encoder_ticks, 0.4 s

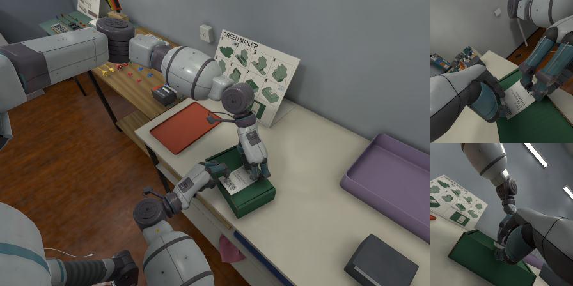R joints 48 35 -86 126 -58 -88 88, 522 2 95, 76 0 -65, 65 -1 76, 22, tips 21 36 153, 30 79 154, 5 79 154. L joints 97 34 -97 98 100 -47 -44, 625 -42 90, 1 0 -100, 13 99 0, 23, tips 22 -37 152, 30 -80 154, 6 -83 154. Torso joints 488. Base. Camera 295 -381 778, 33 57 -75, 81 -58 -7
2594,2450,1074,3481,1388,1051,3051,22,21,36,153,30,79,154,5,79,154,3154,2432,940,3162,3188,1518,1551,23,22,-37,152,30,-80,154,6,-83,154,488,0,0,2048

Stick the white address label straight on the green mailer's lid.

2598,2451,1082,3492,1396,1051,3039,18,22,40,153,30,79,155,5,79,154,3151,2433,939,3160,3187,1521,1549,29,21,-34,153,30,-82,154,6,-83,154,487,0,0,2048
